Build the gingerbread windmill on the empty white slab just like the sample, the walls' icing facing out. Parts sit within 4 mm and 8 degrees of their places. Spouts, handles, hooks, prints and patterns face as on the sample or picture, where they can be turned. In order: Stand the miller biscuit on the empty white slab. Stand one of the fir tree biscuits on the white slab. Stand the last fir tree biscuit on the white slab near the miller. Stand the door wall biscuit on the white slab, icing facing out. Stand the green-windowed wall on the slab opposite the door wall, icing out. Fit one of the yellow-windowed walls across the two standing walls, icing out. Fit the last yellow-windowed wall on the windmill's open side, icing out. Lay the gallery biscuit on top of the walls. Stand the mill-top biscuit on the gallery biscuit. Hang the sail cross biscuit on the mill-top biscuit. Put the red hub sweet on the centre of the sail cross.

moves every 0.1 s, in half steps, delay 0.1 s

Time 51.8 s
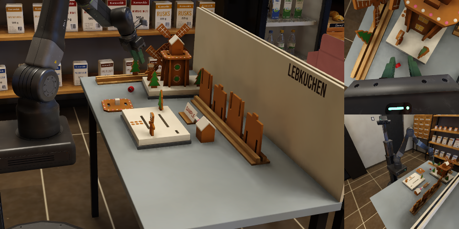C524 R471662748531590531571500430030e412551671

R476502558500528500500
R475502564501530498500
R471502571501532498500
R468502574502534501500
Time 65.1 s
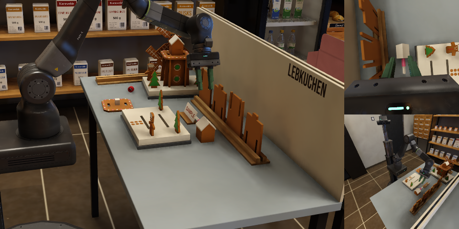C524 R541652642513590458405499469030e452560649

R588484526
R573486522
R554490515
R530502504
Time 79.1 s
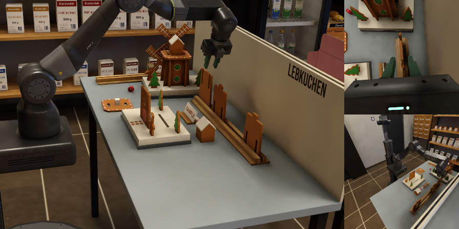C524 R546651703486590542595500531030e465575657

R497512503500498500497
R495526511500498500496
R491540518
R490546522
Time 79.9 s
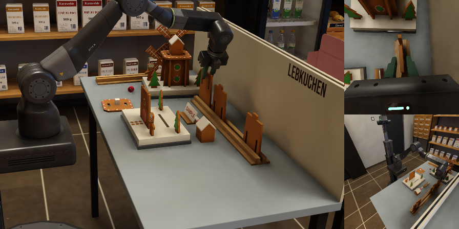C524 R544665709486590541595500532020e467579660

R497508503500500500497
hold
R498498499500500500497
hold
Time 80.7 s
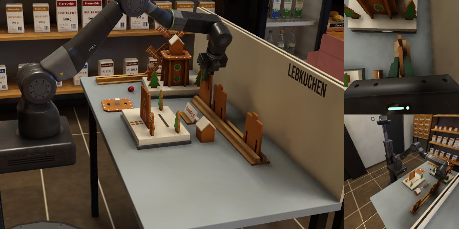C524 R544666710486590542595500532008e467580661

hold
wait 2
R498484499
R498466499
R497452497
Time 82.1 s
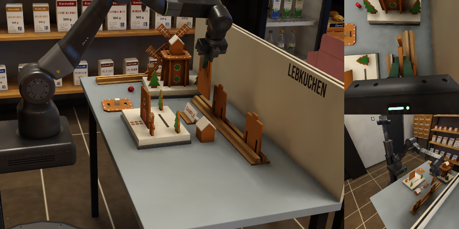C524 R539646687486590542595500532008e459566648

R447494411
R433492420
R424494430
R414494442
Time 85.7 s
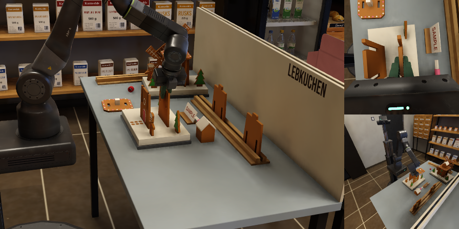C524 R501665651486589543595500530010e439550631

R498500499501500498514
hold
hold
hold
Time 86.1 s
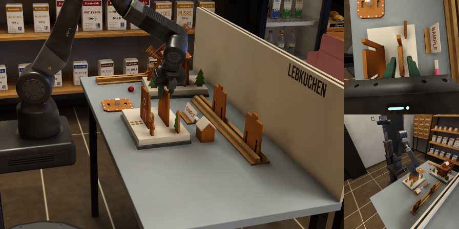C524 R501665651487589543595500530027e439550631

hold
hold
R500482494
R502464484
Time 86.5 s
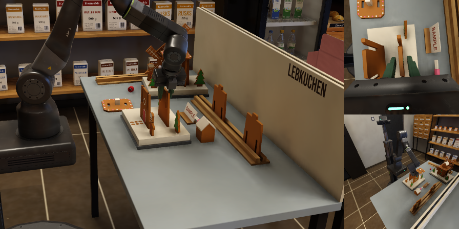C524 R501664651487589543595500530027e438550631

R504454478
R510450478
R534452490
R561460504498498499503
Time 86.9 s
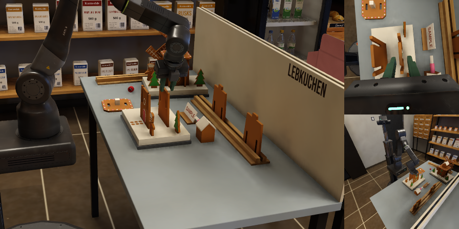C524 R503654647487589543595499530027e435548629

R582476520
R591488533
R593496540
R593500540500500500500
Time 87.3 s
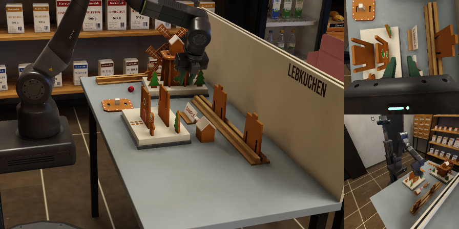C524 R522650652486590542595500531030e445553631

R593500540
R590500541
R589502539501500498500
R585502537
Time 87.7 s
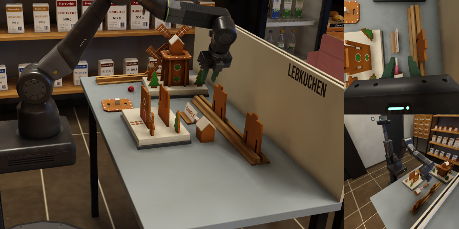C524 R543650661486590542595501532030e461565636

R572502532
R553502527
R526508517
R503516511
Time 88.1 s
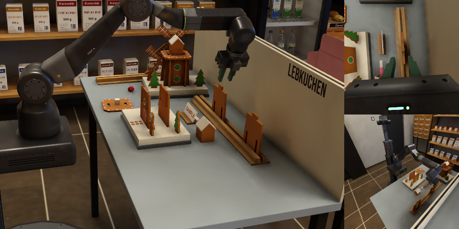C524 R558651667486590542595500532030e473578640

hold
R498502501
hold
hold
hold
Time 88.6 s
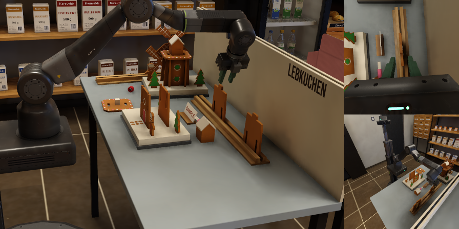C524 R558653668486590542595500532030e474580641

hold
R494512507500500500497
R492528512500500500496
R490540520
R489548524
R488546522500498500497
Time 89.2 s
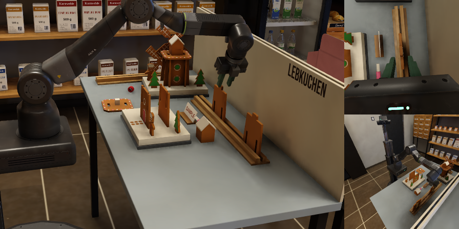C524 R557659670486590542595500532026e475581642

R491538518
R494528513498500499497
R495518509
R497508505501500498497
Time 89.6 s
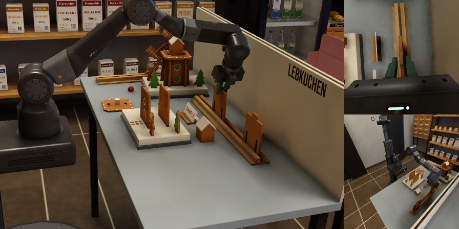C524 R555668675485590541595501532020e476583645

hold
R496498499500500500497
hold
R498498499500500500497
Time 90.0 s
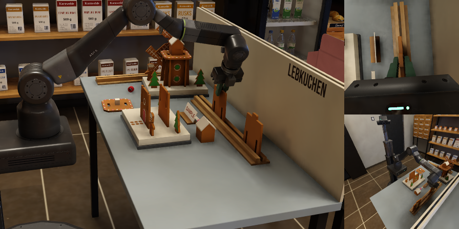C524 R555669675486590541595500532014e476583645

hold
R498498499500500500497
hold
hold
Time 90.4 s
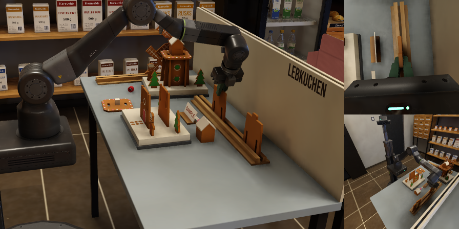C524 R555669675486590541595500532008e476583645

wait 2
R498482499
R498466499
R496450499500502500500
R496440499500506500500
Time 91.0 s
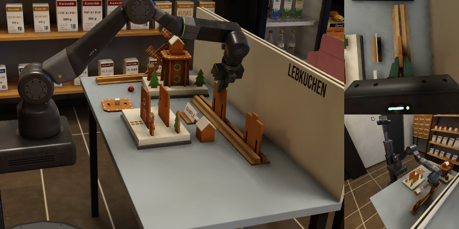C524 R555665675486590541595500532008e475582645

R494428498500518500500
R489426495500528500500
R484428491500534500500
R478436488500536500500
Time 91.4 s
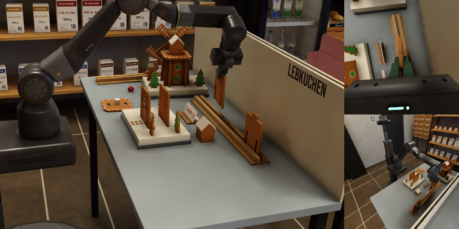C524 R554650674493590543599500517008e469574643

R473442484500536500500
R466446480500536500500
R461450477500536500500
R457456476500538500500
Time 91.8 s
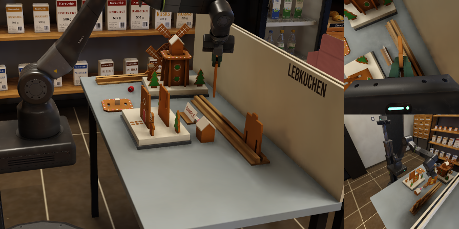C524 R546636670506590543599500485008e452559639

R453462473500538500500
R450466472500536500500
R448472469500536500500
R446478469500536500500
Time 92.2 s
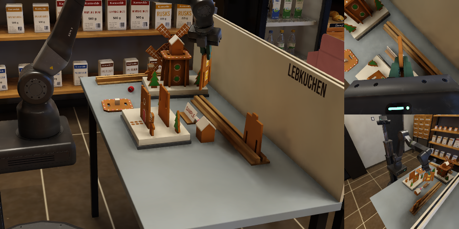C524 R536629664519590540590500457008e435549635

R444482468500536500500
R444484468498536499500
R443486466500536500500
R443488466500536500500
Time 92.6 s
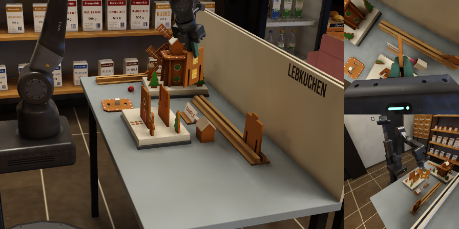C524 R524626657529590533575500434008e419542632

R443488466500536500500
R443488466500536500500
R441488465499536502500
R441490465499536502500
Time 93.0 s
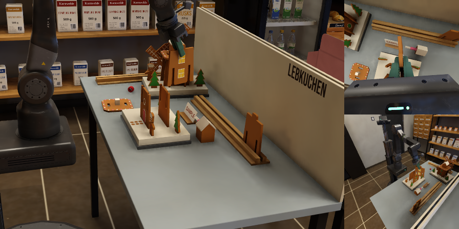C524 R511623649537590524553500416008e402539628

R441490465500536500500
R439490465500532500500
R444492468500522500500
R453496473500510500500
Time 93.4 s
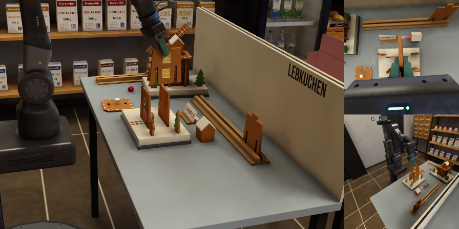C524 R500622642541590515534500406008e390538625

R473506484498504501500
R491514495
R501512502
hold
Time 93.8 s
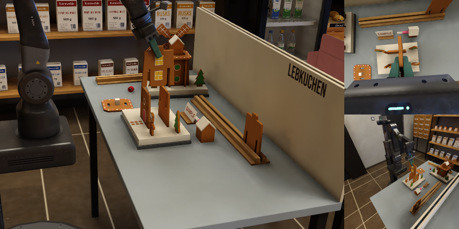C524 R495623640541590513531499405008e384539623

hold
hold
R500516500
R501534498
R501546498
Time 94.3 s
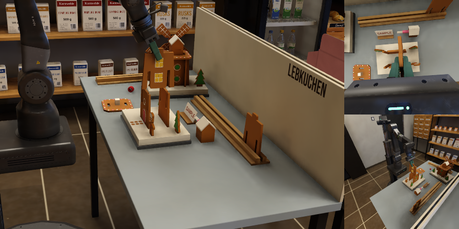C524 R495626640541590513531499405008e385538623

R498554499
R498560499
R500560500
R500548500502500501500
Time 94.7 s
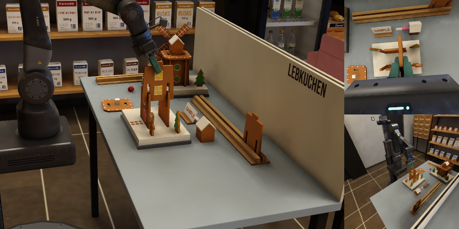C524 R495639639541590513531499405008e390538625

R498536499
R498526499
R498518499
R498510499
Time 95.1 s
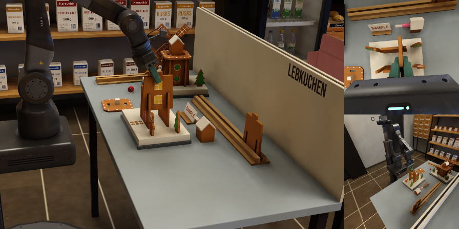C524 R495646639541590514531500405008e396538626

hold
hold
hold
R500512500
R500528500
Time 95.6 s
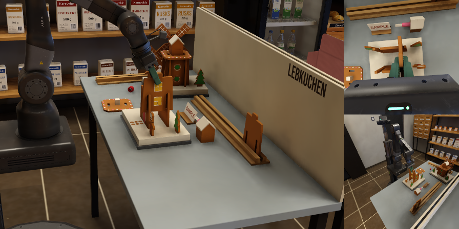C524 R495647639541590514531500405008e397538627

R499538502
R499542502
R500542500
R498536499
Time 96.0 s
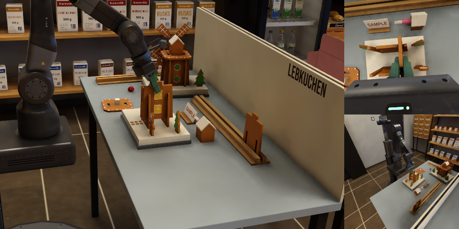C524 R495656640541590514531500405008e403539628

R498526499
R498516499501500498519
R498506499
hold
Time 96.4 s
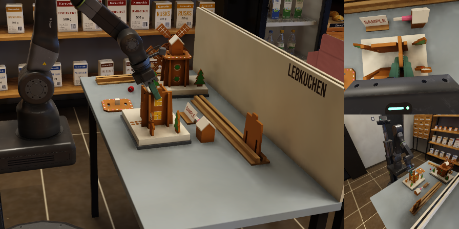C524 R495662639542590514531500405008e409540630

hold
R500500500
hold
hold
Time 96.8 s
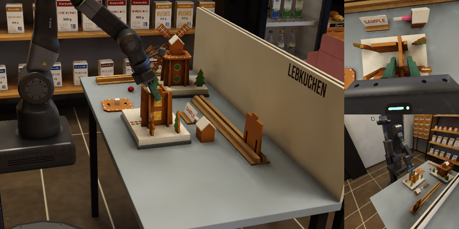C524 R495662639542590514531500405027e409540630

hold
R494482498
R488462497
R483446493
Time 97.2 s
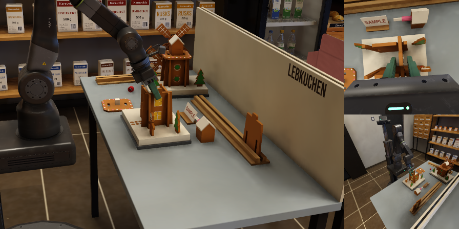C524 R494659639542590514531500405027e407540630

R490440491500504500500
R518442486500514500500
R549452480499526502503
R564472478499534502500
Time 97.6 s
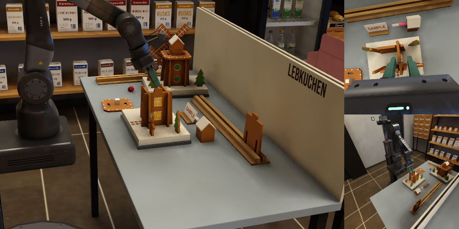C524 R496647637543590511524500403027e397538626

R567486481500536500500
R567494483498536499500
R565498482499538498500
R564502484501538498500
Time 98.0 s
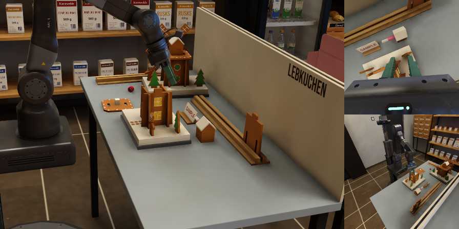C524 R512644632543590496492500400030e410540630

R562502484500536500500
R564504484500536500500
R562506484501538498500
R562506484501538498500
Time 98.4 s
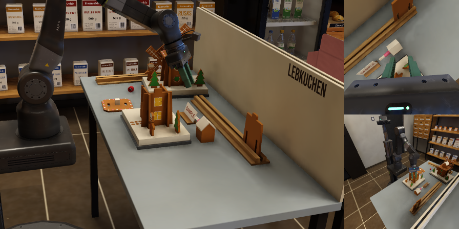C524 R525645629541590486468500405030e421543632

R562504484498536499500
R560506483498536499500
R560506485501536498500
R560506485501536498500
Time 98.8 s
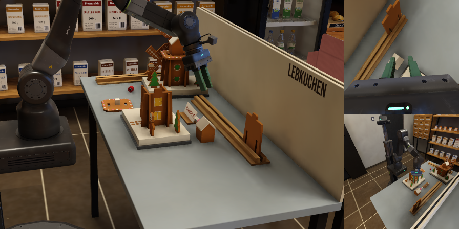C524 R539646625535590475442500418030e436549636

R560506485500536500500
R560506485500536500500
R559506483499538498500
R558506485499538498500
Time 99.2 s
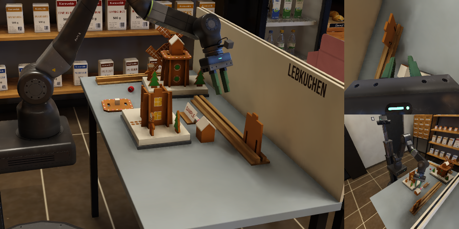C524 R553648621527590466422500438030e451558638

R559506487500536500500
R562506486500534500500
R562506486500530500500
R555506488501520498500
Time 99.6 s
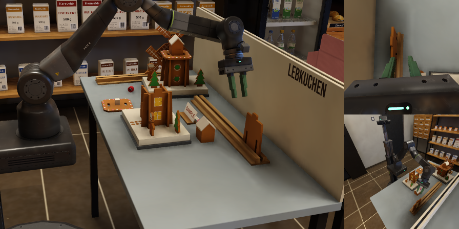C524 R567650618516590460408500461030e466571640

R545508487501510498500
R526512488
R508514492
R501508496
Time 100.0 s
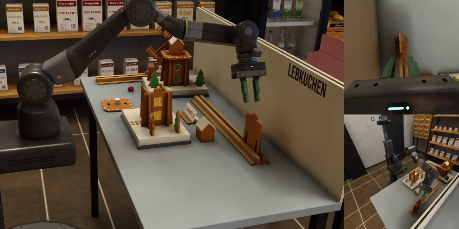C524 R575653615514590459405500468030e477582639

hold
hold
hold
R499510496498500499497
R501526488498500499496
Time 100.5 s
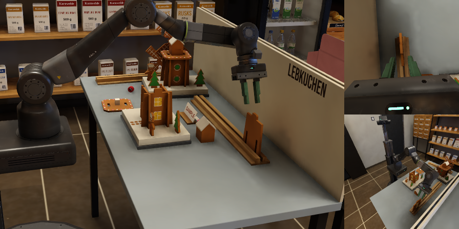C524 R576653615514590459405500468030e477583639

R503542480
R504548476500500500497
R504546476
R503540480500502500497
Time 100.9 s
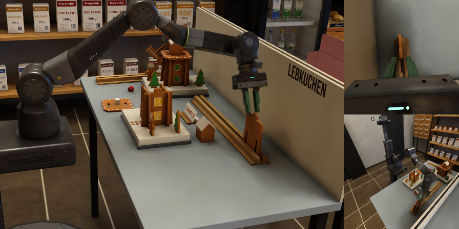C524 R577662611514590458405500468023e479586638

R501528488
R500518492501500498497
R499506496
R498500499500500500497
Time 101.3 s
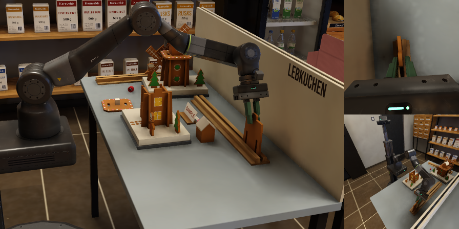C524 R578669608514590458405500469017e482589636

hold
R498498501500500500497
hold
R498498499500500500497
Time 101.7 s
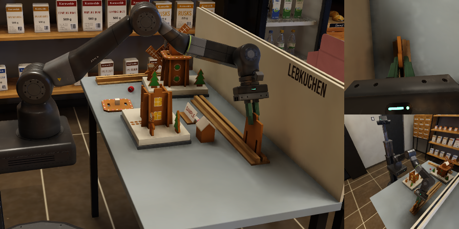C524 R578669608514590458405500469011e482589636

R498498499
hold
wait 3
R498482501
R498464501
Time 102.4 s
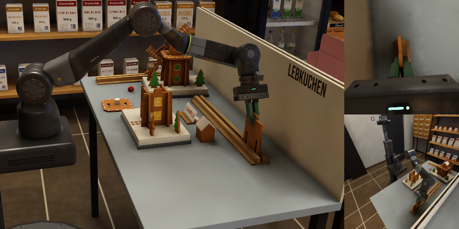C524 R578669608514590458405500469008e482589636

R495448503500498500500
R489440510500494500500
R475430524500484500500
R460426541500474500500
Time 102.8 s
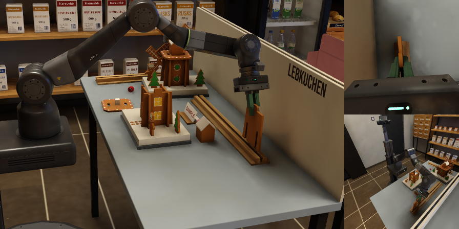C524 R577660608515590459406500467008e479585636

R453436552500468500500
R449450557500464500500
R446460560500462500500
R444462562500464500500
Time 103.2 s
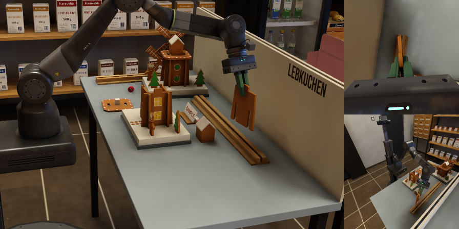C524 R568646619524590463416500445008e465569639

R442466561500464500500
R441470559500462500500
R435470555500462500500
R434468553500462500500
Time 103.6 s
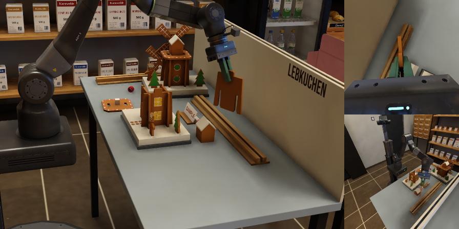C524 R555639632534590471435500424008e449557641

R431468548500462500500
R428470545500464500500
R425470540499464502500
R422468535499462502500
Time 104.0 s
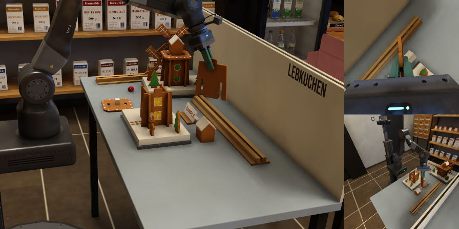C524 R541632644541589482460500408008e432547640

R421468531502462501500
R419470526502462501500
R418470521500462500500
R417470517500464500500
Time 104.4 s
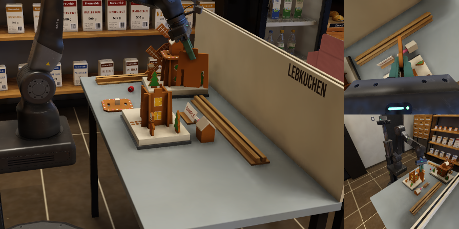C524 R523626651544590495488500401008e413541635

R415472514499464502500
R414474512499464502500
R411480513500466500500
R413488514500472500500
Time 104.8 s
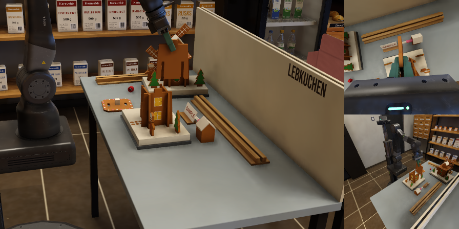C524 R505620654544590507516500401008e395538627

R433504509499482502500
R459520506
R482526504502498501500
R496520501
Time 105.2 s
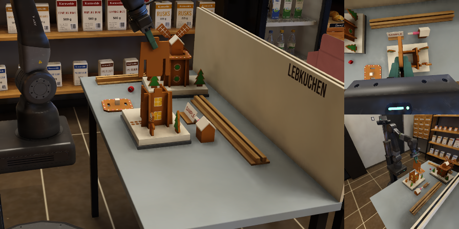C524 R490621656542590513531499405008e383539620

R499510498
R500502500
hold
hold
hold
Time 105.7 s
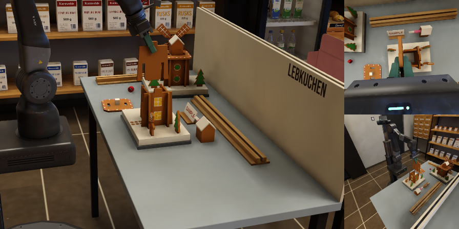C524 R489624657542590514531500405008e383539620

hold
hold
R502500501
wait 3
R499516498
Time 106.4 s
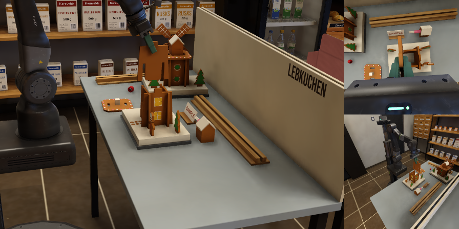C524 R490624657542590514531500405008e383539621

R499534498
R500548500
R499554502
R498560499
